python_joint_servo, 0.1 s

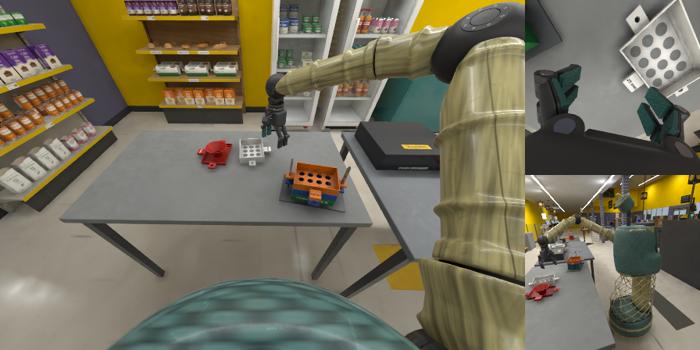R joints 122 21 49 88 124 67 102, 822 -62 108, 0 0 -100, 81 59 0, 100. Torso joints 516. Base. Head -1 45. Camera 132 -1 567, 71 -1 -71, -1 -100 0
arm.servo_j([2.133, 0.362, 0.858, 1.529, 2.169, 1.173, 1.787])
arm.gripper.move(0.100)
torso.move(0.516)
base.move(0.000, 0.000, 0.000)
head.move(-0.009, 0.784)

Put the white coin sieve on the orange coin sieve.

arm.servo_j([2.101, 0.304, 0.810, 1.455, 2.211, 1.131, 2.039])
head.move(-0.007, 0.784)
